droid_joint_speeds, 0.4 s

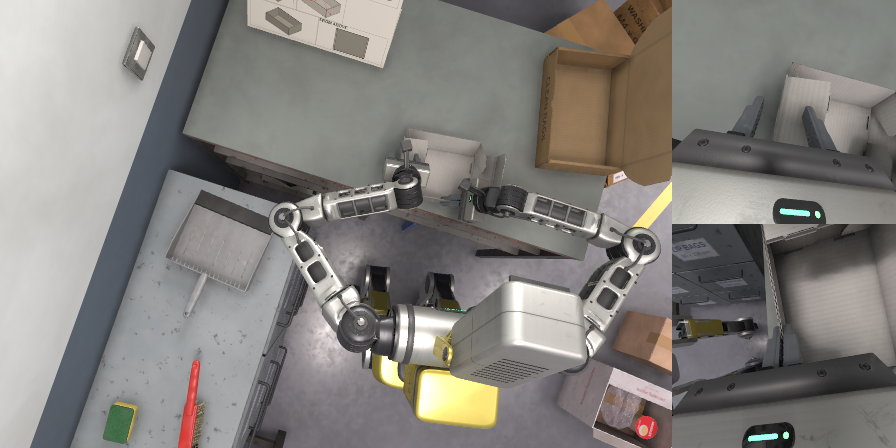R joints 83 37 -95 113 -92 52 -12, 386 -1 47, 3 54 -84, 100 -6 0, 2. L joints 67 42 -69 121 -137 90 68, 485 135 99, 60 -2 -80, -5 -100 -1, 55. Torso joints 395. Base. Camera 197 298 1256, 7 0 -100, 11 -99 1

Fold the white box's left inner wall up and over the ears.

[0.02, 0.03, 0.00, 0.05, -0.07, -0.01, 0.11, 0.71, 0.00, 0.00, 0.00, 0.01, 0.00, 0.01, 0.00, 0.50, 0.000, 0.000, 0.000, 0.000]
